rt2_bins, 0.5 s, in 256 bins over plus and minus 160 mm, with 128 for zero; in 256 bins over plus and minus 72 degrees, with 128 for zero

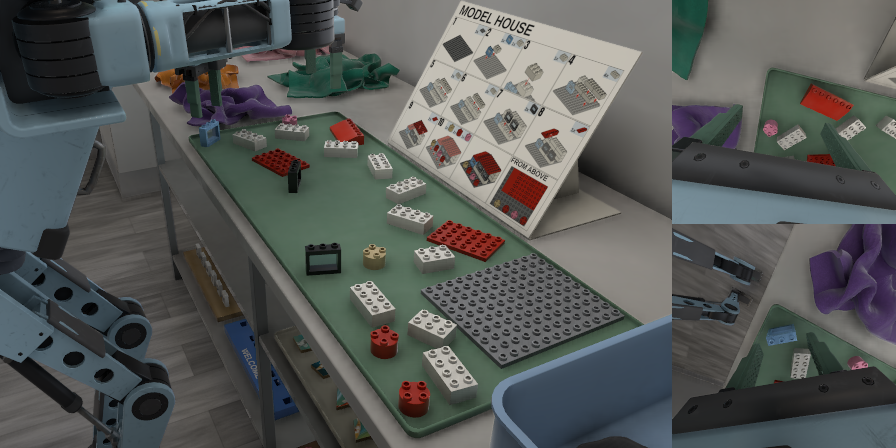R 314 94 80, 1 0 -100, 75 66 0, 62. L 560 83 112, 0 0 -100, 0 -100 0, 110. Base. Camera 21 -1085 490, 38 78 -50, 90 -44 0

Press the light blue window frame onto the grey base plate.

0 127 126 116 128 129 126 112 128 128 128 128 128 128 0 128 128 128
